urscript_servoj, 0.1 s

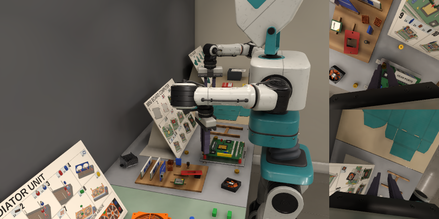R joints 98 71 -88 122 -83 96 128, 370 -310 168, 0 0 -100, -97 -23 0, 26. L joints 96 27 -109 125 85 -73 -49, 316 78 52, -1 0 -100, 55 -83 0, 17. Torso joints 400. Base. Camera 82 1303 722, 30 -88 -36, -95 -31 -3
servoj([1.7043, 1.2464, -1.5373, 2.1262, -1.4488, 1.6841, 2.2274]) # right
rq_move(202) # right
servoj([1.6795, 0.4753, -1.9096, 2.1746, 1.4913, -1.2747, -0.8617]) # left
rq_move(220) # left
set_torso([0.400])
set_base([0.000, 0.000, 0.0000])

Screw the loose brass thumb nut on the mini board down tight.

servoj([1.7033, 1.2452, -1.5380, 2.1248, -1.4496, 1.6834, 2.2273]) # right
rq_move(203) # right
servoj([1.6893, 0.4751, -1.9210, 2.1746, 1.4861, -1.2659, -1.2457]) # left
rq_move(239) # left
set_base([0.000, 0.000, -0.0001])
